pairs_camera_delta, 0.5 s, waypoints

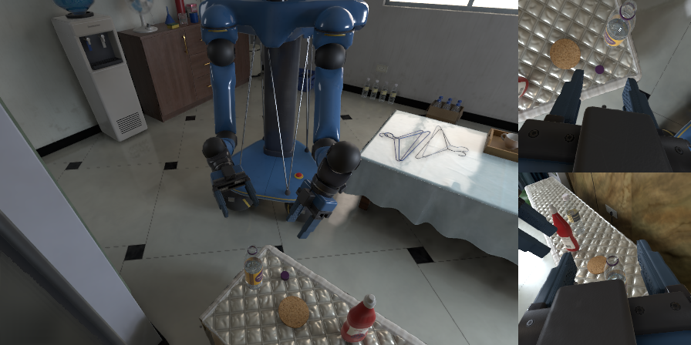R -51 93 730, 41 76 -51, -91 28 -31, 79. L 104 143 712, -42 81 42, -40 -58 71, 52. Camera 811, -2 -77 -64

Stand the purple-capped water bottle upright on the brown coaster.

R: position x=+3 y=+94 z=+77 rotation rx=-0.1 ry=+0.1 rz=-0.1 | L: position x=+2 y=+94 z=+77
